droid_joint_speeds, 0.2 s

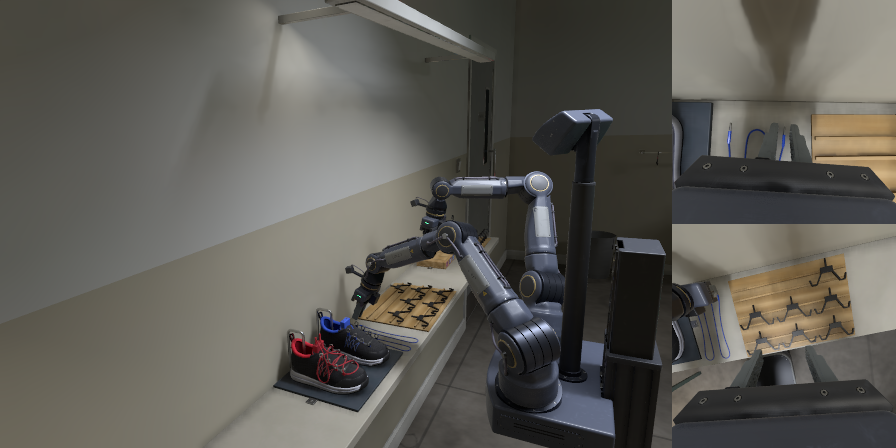R joints 46 14 68 91 -37 82 31, 450 -249 252, 21 -2 -98, -12 -99 0, 60. L joints -46 66 -39 64 12 43 16, 640 -48 43, 40 -3 -92, -7 -100 0, 16. Torso joints 470. Base. Camera -31 1286 719, 47 -85 -23, -88 -48 -4

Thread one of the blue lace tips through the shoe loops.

[0.00, 0.00, 0.00, 0.00, 0.00, 0.00, 0.00, 0.45, 0.00, 0.10, 0.02, 0.05, 0.01, -0.17, 0.04, 0.85, 0.000, 0.000, 0.000, 0.00]
